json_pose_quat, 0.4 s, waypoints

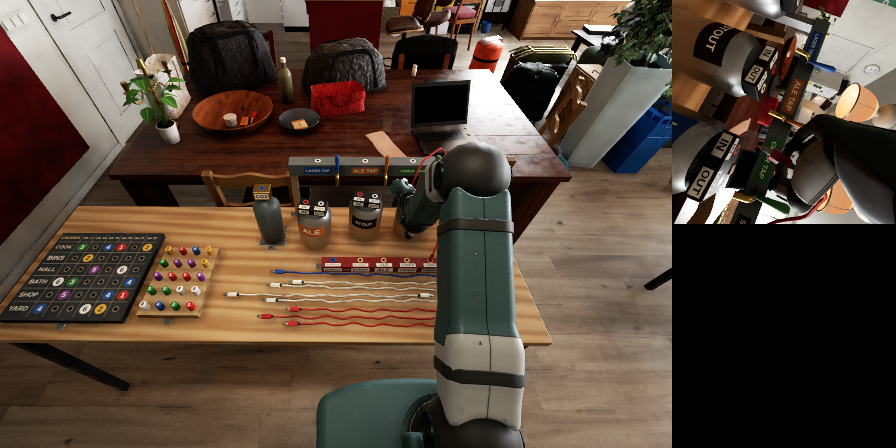R 750 -90 282, 67 -63 -39, 71 69 10, 2, tips 18 35 105, 19 58 107, 6 45 62. Base. Camera 18 172 949, 65 -1 -76, -1 -100 0
{"arm": {"position": [0.750, -0.090, 0.282], "rotation": [0.522, 0.349, 0.758, -0.177], "gripper": 0.002, "thumb": [0.018, 0.035, 0.105], "index": [0.019, 0.058, 0.107], "middle": [0.006, 0.045, 0.062]}, "base": [0.000, 0.000, 0.000]}

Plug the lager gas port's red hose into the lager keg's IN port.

{"arm": {"position": [0.813, -0.115, 0.256], "rotation": [0.565, 0.307, 0.733, -0.222], "gripper": 0.000, "thumb": [0.022, 0.057, 0.090], "index": [0.023, 0.036, 0.091]}}
